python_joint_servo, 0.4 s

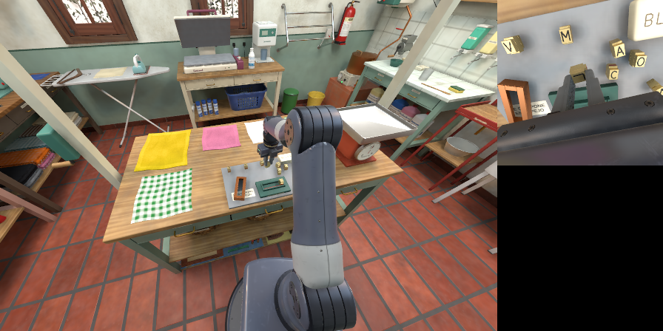R joints -9 49 68 0 63 -15, 597 87 89, 0 0 -100, 41 -91 0, 19. Torso joints 535. Base. Camera 21 158 699, 67 3 -74, 5 -100 0
arm.servo_j([-0.160, 0.857, 1.180, -0.002, 1.101, -0.265])
arm.gripper.move(0.019)
torso.move(0.535)
base.move(0.000, 0.000, 0.000)

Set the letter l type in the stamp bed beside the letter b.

arm.servo_j([-0.147, 0.777, 1.316, 0.004, 1.044, 0.332])
arm.gripper.move(0.012)
